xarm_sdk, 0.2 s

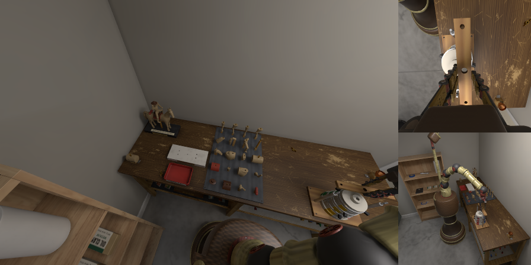R 458 -523 1061, 0 0 -100, 100 3 0, 35. Base. Head 16 52. Camera 49 205 1767, 59 17 -79, 27 -96 0
arm.set_servo_cartesian([457.9, -522.7, 1061.1, -180.0, -0.1, 91.8])
arm.set_gripper_position(226)
base.move(0.0, 0.0, 0.0)
head.move(15.6, 52.1)

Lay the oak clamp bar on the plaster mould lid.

arm.set_servo_cartesian([449.9, -523.4, 1059.5, -180.0, -0.1, 91.8])
arm.set_gripper_position(147)
